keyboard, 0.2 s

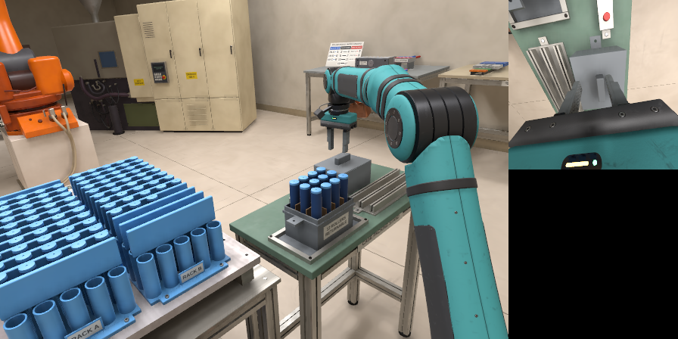R 254 402 1110, 0 100 0, -71 0 71, 45. Camera 536, -3 38 92, 100 8 0

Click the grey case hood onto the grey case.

> d14 f7 w21 i1 e3
